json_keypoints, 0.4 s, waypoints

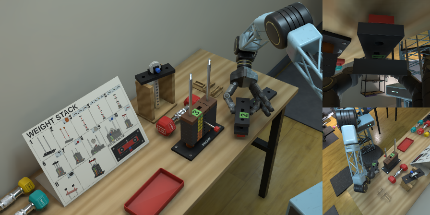R 679 -28 88, -66 51 -55, -61 -79 1, 47, tips 0 -36 175, 30 104 173, 0 34 177, -30 108 170. Camera -248 825 1186, 67 -35 -66, -49 -87 -4
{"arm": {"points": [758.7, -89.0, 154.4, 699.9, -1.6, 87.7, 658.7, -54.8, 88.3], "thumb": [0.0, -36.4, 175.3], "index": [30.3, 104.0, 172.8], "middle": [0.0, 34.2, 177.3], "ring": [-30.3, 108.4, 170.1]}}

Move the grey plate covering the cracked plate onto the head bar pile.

{"arm": {"points": [758.7, -89.2, 139.5, 695.5, -7.5, 72.8, 663.1, -49.3, 73.3], "thumb": [0.0, -6.6, 165.5], "index": [30.3, 107.5, 170.5], "middle": [0.0, -10.8, 158.3], "ring": [-30.3, 108.5, 170.2]}}
